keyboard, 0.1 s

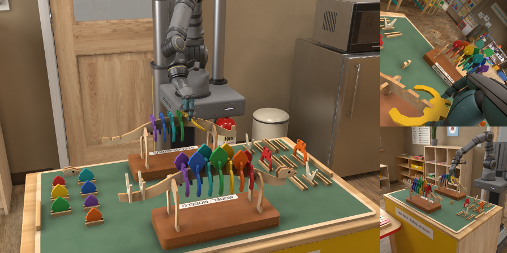R -8 464 1198, -1 100 2, 31 2 -95, 27, tips 13 12 104, 12 67 106, 5 37 55. Base. Camera 653, 0 39 92, 100 0 0

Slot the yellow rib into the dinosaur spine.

> r2 x15
